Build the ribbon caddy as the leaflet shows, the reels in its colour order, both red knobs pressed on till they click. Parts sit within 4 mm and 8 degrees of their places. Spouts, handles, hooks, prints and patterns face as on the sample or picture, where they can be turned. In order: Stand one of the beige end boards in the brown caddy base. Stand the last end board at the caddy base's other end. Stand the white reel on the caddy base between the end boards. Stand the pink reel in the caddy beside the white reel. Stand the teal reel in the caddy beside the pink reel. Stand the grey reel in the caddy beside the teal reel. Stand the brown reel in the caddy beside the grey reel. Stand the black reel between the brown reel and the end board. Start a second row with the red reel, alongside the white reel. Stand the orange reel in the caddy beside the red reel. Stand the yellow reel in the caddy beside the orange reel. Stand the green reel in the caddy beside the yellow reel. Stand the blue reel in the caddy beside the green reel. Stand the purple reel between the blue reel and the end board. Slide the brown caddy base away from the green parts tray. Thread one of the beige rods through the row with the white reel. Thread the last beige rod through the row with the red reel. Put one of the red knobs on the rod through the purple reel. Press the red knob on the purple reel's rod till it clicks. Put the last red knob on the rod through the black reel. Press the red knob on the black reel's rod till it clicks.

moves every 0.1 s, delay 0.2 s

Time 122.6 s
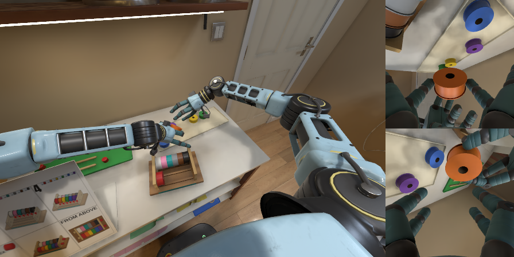C548 R483603366421559482466434434067t518458631i519542631m481541631r481459631e579562319 L477611342521574564413485547112t519592616i519405612m481466631r481535631e408543263

R522538553533491485500 L488498429490526536500e511461490
R520535549531493486500 L486504433490525533500e512468492
R517530543528494488500 L486508441491522529500
R514523534523496491500 L488509453493518523500
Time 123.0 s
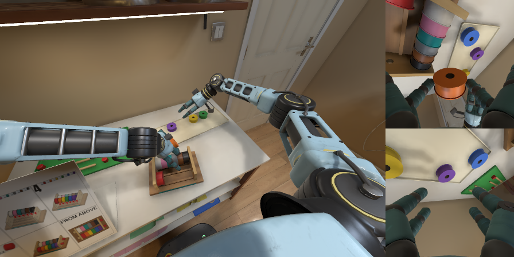C548 R491614384431573497467465413067t518459631i519542631m481541631r481459631e571563322 L474608319505585553440460569112t519592616i519405612m481466631r481535631e410528260

R510517525518497493500 L490508465494514518500
R507511516512498495500 L493505477496509512500
R503506507
hold
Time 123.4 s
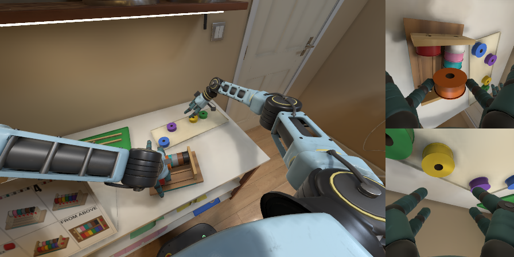C548 R496623398439578514471494405067t518459631i519542631m481541631r481459631e565565323 L470611302491588546471454584112t519592616i519405612m481466631r481535631e413521258

hold
L500500498499500500500
hold
hold
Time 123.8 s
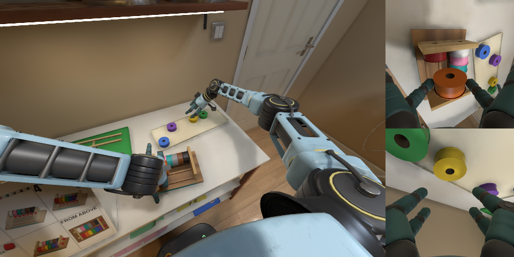C548 R497625400441579518472500404067t518459631i519542631m481541631r481459631e565566323 L469611299488589544477454586112t519592616i519405612m481466631r481535631e415520259

hold
R499507498 L500509499501501499500
R499515498 L500520498501502499500
R499520498 L500531498
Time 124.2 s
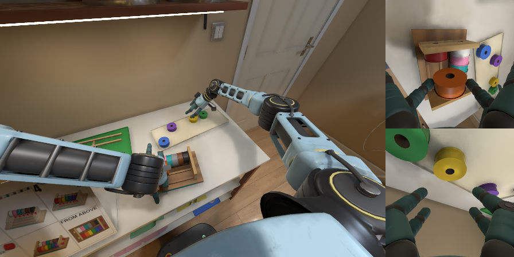C548 R497625400441579518472500404067t518459631i519542631m481541631r481459631e565566323 L469612299488589544477455586112t519592616i519405612m481466631r481535631e415520259

R500521499500501500500 L499537499e508521515
R500519499 L499537499e509522515
R500517498 L499532498e508520512
R500511498 L498522497
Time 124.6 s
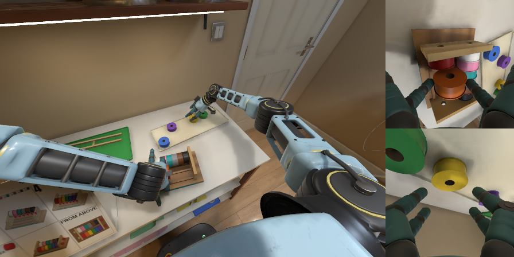C548 R497632400441579518471500404067t518459631i519542631m481541631r481459631e563569323 L469623299489589544478454586112t519592616i519405612m481466631r481535631e416526262

L496513497
R500500498 L495507497
L496504498
hold
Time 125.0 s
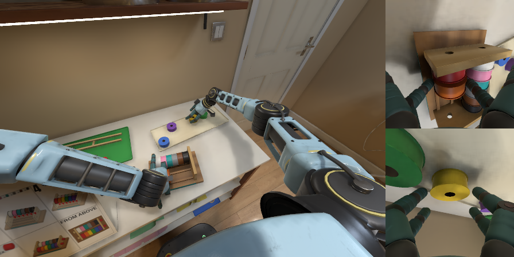C548 R497636400441579518471500404067t518459631i519542631m481541631r481459631e561571323 L469630299489589544478454586112t519592616i519405612m481466631r481535631e418531266

hold
hold
Lm500493500r500507500
hold
Lm500493500r500507500
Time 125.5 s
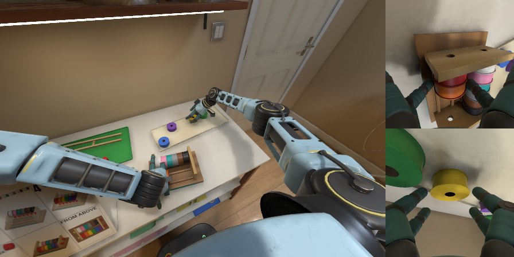C548 R497636400441579518471500404067t518459631i519542631m481541631r481459631e561571323 L468631299489589544478454586112t519592616i519405612m481466631r481535631e417532266

Lm500493500r500505500
Lm500497500r500501500
Lm500499500
Lr500499500
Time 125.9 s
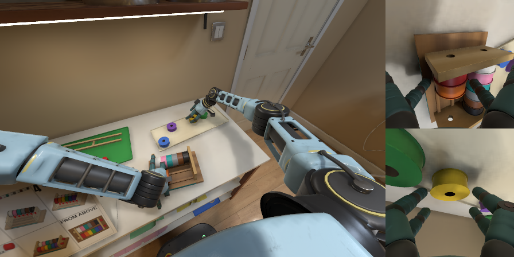C548 R497636400441579518471500404067t518459631i519542631m481541631r481459631e561571323 L468631299489589544478454586112t519592616i519405612m481459631r481542631e417532266

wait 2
Rt500504500i500496500m500495500r500505500 L499489498
L499478499
Rt500504500i500496500m500495500r500505500 L500466500501499499500
Rt500505500i500496500m500495500r500505500 L503460505501498497500e492476485
Rt500505500i500495500r500504500 L510464518503493491500
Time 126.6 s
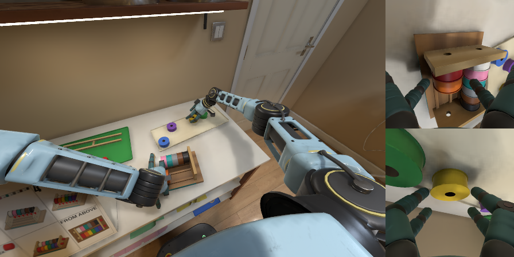C548 R497636400441579518471500404061t518462631i519539631m481538631r481462631e561571323 L468626299489589544478454586112t519592616i519405612m481458631r481542631e416530264

R500497498 L517473532504488485500
R500488498m500497500r500503500 L521481543506484480500
R500477498499500501500t500506499i500490499m500491499r500509499 L522486547506482478500
R499465491494502503500t500510498i500484497m500485497r500515497 L523487548507481477500e500517508
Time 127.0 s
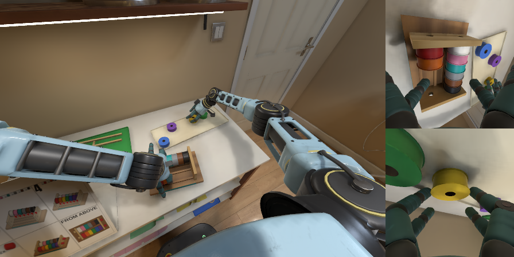C548 R497635400441579518471500404055t518465631i519537632m481534631r481466631e561571323 L472615306495588547465455582112t519592616i519405612m481458631r481542631e414525261

R499459481488504507500t500511498i500482497m500485497r500515497 L523487548507482476500e503519509
R499457468478507511500i500484497m500490498r500510498 L523487548507482475500e504521510
R499458457470509515500t500508499i500488498m500499500r500501500 L522487549507482475500e504523510
R500458450465509516500t500506499i500491498m500505501r500495501 L522486549507483475500e507524511
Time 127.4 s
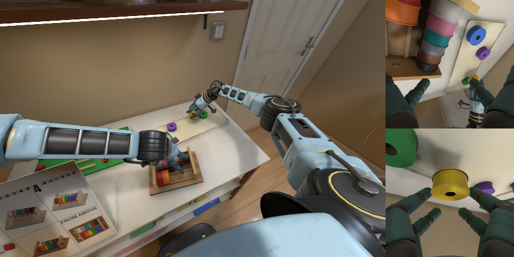C548 R497624396438577513468490406052t518467631i519535631m481521629r481479629e566566323 L480610324508584553436463568112t519592616i519405612m481458631r481542631e414530263

R501459447464509516500t500505500i500492499m500507502r500493502 L521486548506484475500e507525510
R501463449466507514500t500504500i500493500m500507502r500493502 L519489544506486477500e509525510
R500470453471505512500t500503500i500494500 L516495540505488481500e514524511
R497485463480502508500i500495500m500504501r500496501 L514505533504492487500
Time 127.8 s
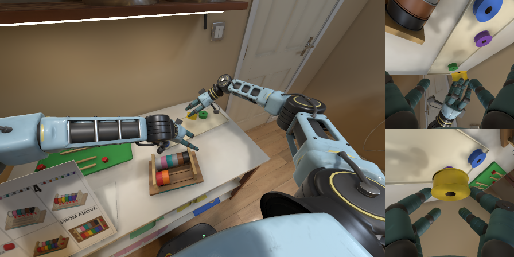C548 R497610380425566493463449422053t518467631i519536631m481524630r481476630e578563320 L488606341520576562416481550112t519592616i519405612m481458631r481542631e416538267

R495497473488501505500m500503500r500497500 L511513527
R495503484i500496499m500503500r500497500 L508517521
R497502492t500503499 L506516515501500499500
L503510508
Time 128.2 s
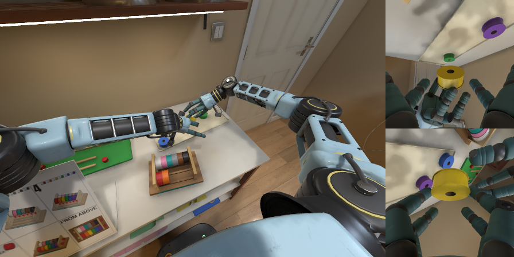C548 R496605368419556482465430438053t518466631i519536631m481528631r481472631e585563316 L493608353524571566409492542112t519592616i519405612m481458631r481542631e421545271

Rt500502500r500499500
Ri500496500m500501500
Rr500499500 L500500498
hold
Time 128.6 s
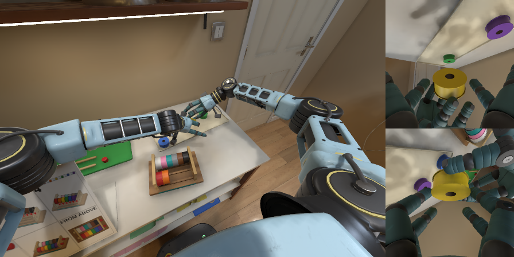C548 R496605367419556481466429438054t518466631i519537631m481529631r481471631e586563316 L494611357525570567409492542112t519592616i519405612m481458631r481542631e424549272

Lm500507500r500493500
hold
Lm500507500r500493500
Lm500507500r500493500
Lm500506500r500493500
